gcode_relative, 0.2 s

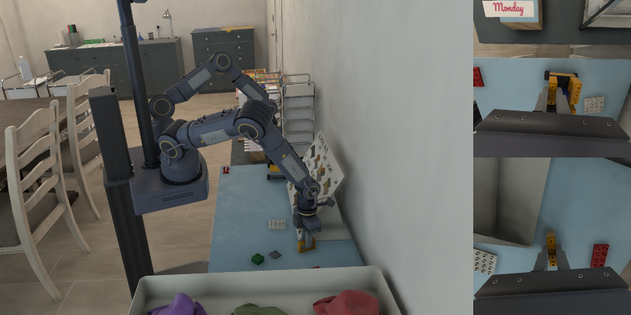R 419 -461 34, 0 0 -100, 2 -100 0, 15. L 566 178 101, -1 0 -100, 91 -41 -1, 15. Base. Camera -108 -1428 883, 26 87 -42, 94 -32 -7

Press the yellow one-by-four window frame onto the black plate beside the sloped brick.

T1 G91 G1 X0.0 Y0.0 Z0.0 A0.0 B0.0 C0.0 S7.6
T2 G91 G1 X-0.5 Y0.5 Z-1.6 A0.0 B0.0 C0.0 S7.6
